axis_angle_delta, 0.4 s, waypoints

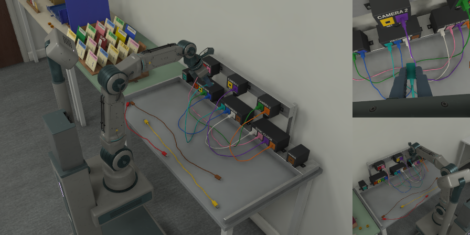R 553 -8 304, 48 -11 -87, -19 -98 2, 14. Base. Camera -366 -1210 1279, 41 67 -62, 84 -54 -2

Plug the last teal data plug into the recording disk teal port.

position: 2.1 14.9 -2.1; rotation: 0.03 -0.04 1.00 4.5; gripper: 0.0
base: 0.0 0.0 0.0
